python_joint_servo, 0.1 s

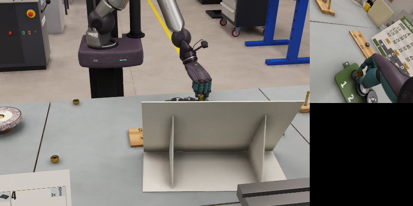R joints -70 38 -24 110 -27 0 52, 400 386 58, 0 0 -100, 85 52 0, 10, tips 13 29 125, 18 62 125, 7 45 69, -10 41 63, -22 41 56. Torso joints 715. Base. Camera 1657 86 699, -88 8 -47, 9 100 0
arm.servo_j([-1.227, 0.661, -0.411, 1.922, -0.479, 0.000, 0.900])
arm.gripper.move(0.010)
arm.move_thumb(0.013, 0.029, 0.125)
arm.move_index(0.018, 0.062, 0.125)
arm.move_middle(0.007, 0.045, 0.069)
arm.move_ring(-0.010, 0.041, 0.063)
arm.move_little(-0.022, 0.041, 0.056)
torso.move(0.715)
base.move(0.000, 0.000, 0.000)

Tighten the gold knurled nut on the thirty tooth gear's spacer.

arm.servo_j([-1.228, 0.661, -0.410, 1.922, -0.478, 0.002, 0.901])
arm.gripper.move(0.000)
arm.move_thumb(0.015, 0.028, 0.125)
arm.move_index(0.016, 0.064, 0.125)
arm.move_middle(0.007, 0.045, 0.068)
